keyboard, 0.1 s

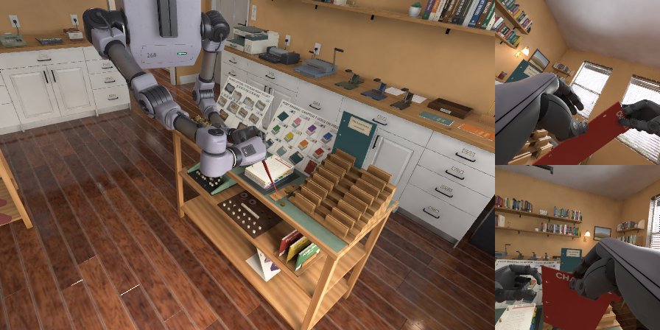R 83 516 853, 35 60 72, 79 -60 13, 0, tips 15 41 123, 21 52 126, 5 52 126, -12 43 55, -28 40 51. L 80 555 964, 36 6 -93, -81 52 -28, 21, tips 15 -29 124, 22 -64 125, 5 -65 125, -11 -40 66, -27 -38 59. Base. Camera 867, 5 56 82, 100 -8 0

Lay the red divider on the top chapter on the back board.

L> d2 f2 s9 i1 q1 j2
